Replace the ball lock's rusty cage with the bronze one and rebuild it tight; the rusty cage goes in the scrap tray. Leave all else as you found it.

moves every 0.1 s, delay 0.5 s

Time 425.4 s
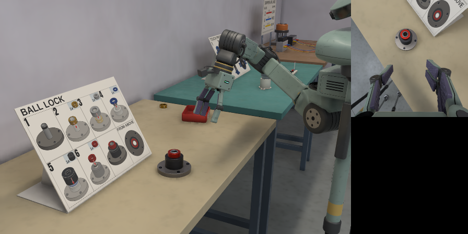C519 R523600546471595485456501590073e581569631

R489524490501503497500
R496518498
R499511499
hold
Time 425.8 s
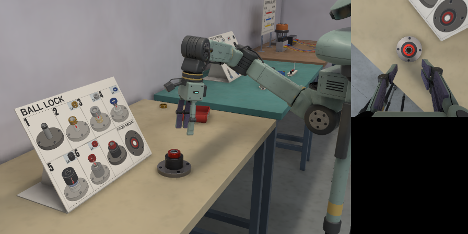C519 R505605531493600497468501595058e559566605

R500501500500500500500
hold
hold
hold
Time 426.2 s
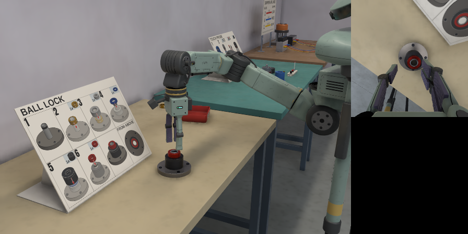C519 R499614525500600500473500596058e552569596

R500500500500519500500
R500500500500539500500
R500500500500547500500e500501500
R500500500500548500500
R500501500500547500500e501497499
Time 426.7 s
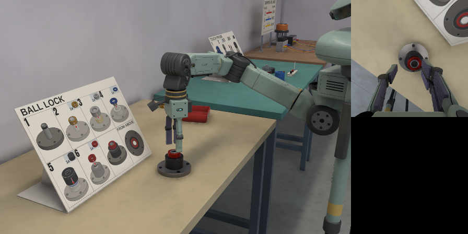C519 R499615525500600500473500596058e552570597

R500500500500547500500e499502500
R500499500500548500500e498503500
R500500500500547500500
R500500500500547500500e499501500
